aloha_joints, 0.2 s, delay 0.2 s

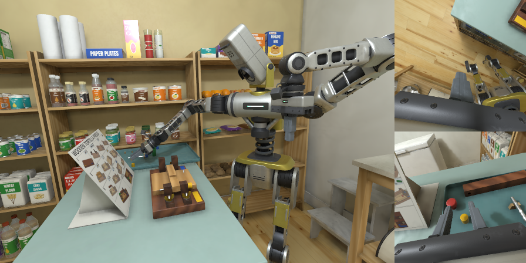R joints 98 118 -130 102 -8 -22 -81, 309 -664 66, 70 -51 -50, -59 -80 0, 34. L joints 141 45 -125 112 -57 83 26, 380 200 287, 0 0 -100, -48 -88 0, 0. Torso joints 460. Base. Camera 1028 321 439, -80 -57 -20, -57 82 -4
[2.467, 0.790, -2.182, 1.959, -0.991, 1.453, 0.446, 0.00, 1.702, 2.054, -2.265, 1.786, -0.137, -0.385, -1.409, 0.31, 0.460, 0.000, 0.000, 0.000]

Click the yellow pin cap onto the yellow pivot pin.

[2.468, 0.790, -2.182, 1.959, -0.991, 1.453, 0.446, 0.00, 1.729, 2.051, -2.296, 1.775, -0.159, -0.384, -1.394, 0.31, 0.460, 0.000, 0.000, 0.000]
